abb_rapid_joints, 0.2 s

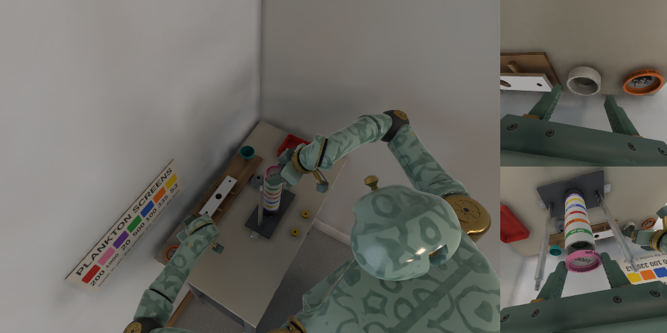R joints 94 29 -70 125 103 -116 103, 484 -46 265, 48 22 -85, -42 91 0, 57. L joints 75 47 -85 107 61 -83 98, 577 231 49, 53 5 -85, -11 99 0, 72. Torso joints 246. Base. Camera 116 291 1051, 46 -30 -83, -57 -82 -1
T_ROB_R: MoveAbsJ [94.3,28.8,-70.0,124.5,102.9,-116.2,103.5], vmax, fine, tool0;
T_ROB_R: g_MoveTo 57.0;
T_ROB_L: MoveAbsJ [75.2,47.5,-85.2,106.8,61.1,-82.8,98.3], vmax, fine, tool0;
T_ROB_L: g_MoveTo 72.4;
Set_torso [245.7];
Set_base [0.0,0.0,0.0];

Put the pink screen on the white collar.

T_ROB_R: MoveAbsJ [93.7,29.0,-70.0,123.9,101.6,-115.9,103.1], vmax, fine, tool0;
T_ROB_R: g_MoveTo 51.9;
Set_base [-0.1,0.1,0.0];
